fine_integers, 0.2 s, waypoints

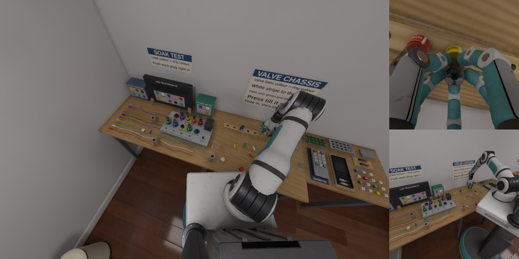R 556 -391 74, 0 0 -100, 84 54 0, 25, tips 0 -20 147, 20 -6 147, 12 17 146, -12 17 147, -20 -6 147. Base. Camera 13 183 952, 55 -1 -84, -2 -100 0
55642,-39062,7446,-14991,-27581,-14,2537,0,-1972,14698,1977,-609,14692,1242,1741,14638,-1227,1698,14696,-1954,-588,14727,0,0,0

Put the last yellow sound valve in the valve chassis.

55622,-39048,7389,-14993,-27577,-15,733,0,-728,14159,356,-93,13851,387,480,13873,-201,277,13859,-282,-105,13849,-24,34,2
